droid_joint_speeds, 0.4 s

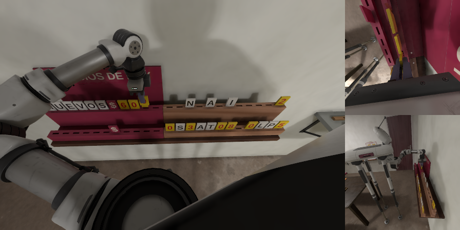R joints -52 103 77 117 72 95 44, 648 -65 1033, -1 -1 -100, 93 -37 -1, 5. Torso joints 644. Base. Head -23 52. Camera 239 -29 1428, 56 -24 -79, -39 -92 0

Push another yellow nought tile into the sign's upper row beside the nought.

[0.00, -0.01, 0.01, 0.00, 0.01, -0.01, 0.00, 1.00, 0.000, 0.000, 0.000, 0.000, 0.00, 0.00]
